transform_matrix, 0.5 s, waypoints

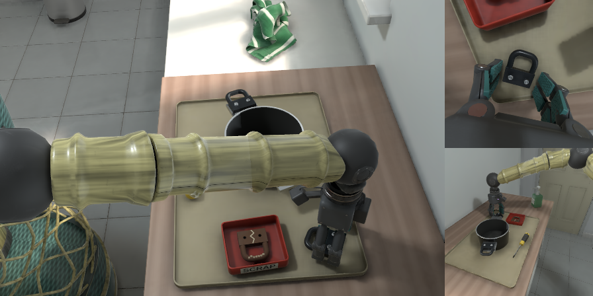R 938 -160 28, 0 0 -100, 28 96 0, 71. Camera 845 -688 836, -13 67 -73, 99 14 -5
matrix: -0.960 0.279 0.002 0.938 0.279 0.960 -0.003 -0.160 -0.003 -0.002 -1.000 0.028; gripper: 0.071

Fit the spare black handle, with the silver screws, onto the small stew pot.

matrix: -0.960 0.278 0.002 0.938 0.278 0.960 -0.003 -0.160 -0.003 -0.002 -1.000 0.027; gripper: 0.047
